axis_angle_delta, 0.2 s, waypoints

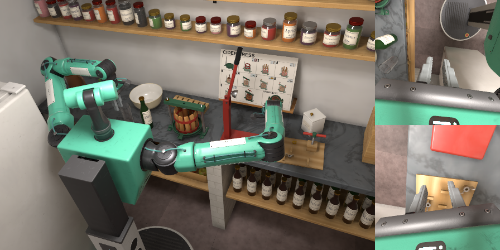R 552 -594 105, -2 2 -100, 96 29 -1, 41. L 318 100 400, 0 -2 -100, -99 14 0, 21. Base. Camera -681 -702 1341, 67 31 -67, 32 -94 -11

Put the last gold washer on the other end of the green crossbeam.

right position: 3.5 -4.9 -2.7; rotation: -0.10 -0.03 -0.99 8.0
left position: 0.0 0.0 0.0; rotation: -0.31 0.95 0.01 0.1
base: 0.0 0.0 0.0
